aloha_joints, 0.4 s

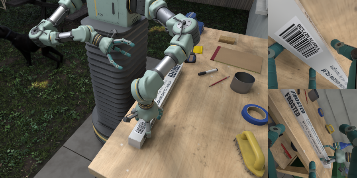R joints 64 11 -88 127 -141 42 -113, 250 221 173, -19 91 -37, 81 36 46, 130, tips 0 -73 147, 63 36 147, -63 36 147. L joints 93 55 -118 74 -107 94 -104, 482 467 35, -20 2 -98, -2 -100 -2, 92, tips 0 54 147, 47 -27 147, -46 -26 147. Torso joints 430. Camera 972 668 693, -66 -37 -66, -49 87 1
[1.631, 0.968, -2.054, 1.288, -1.863, 1.635, -1.812, 0.64, 0.000, 0.054, 0.147, 0.047, -0.027, 0.147, -0.046, -0.026, 0.147, 1.109, 0.200, -1.532, 2.209, -2.453, 0.727, -1.976, 0.91, 0.000, -0.073, 0.147, 0.063, 0.036, 0.147, -0.063, 0.036, 0.147, 0.430]

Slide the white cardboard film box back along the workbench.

[1.740, 0.982, -2.074, 1.321, -1.884, 1.737, -1.847, 0.74, 0.000, 0.062, 0.147, 0.054, -0.031, 0.147, -0.054, -0.031, 0.147, 1.109, 0.200, -1.532, 2.210, -2.454, 0.727, -1.976, 0.91, 0.000, -0.074, 0.147, 0.063, 0.036, 0.146, -0.064, 0.036, 0.147, 0.430]
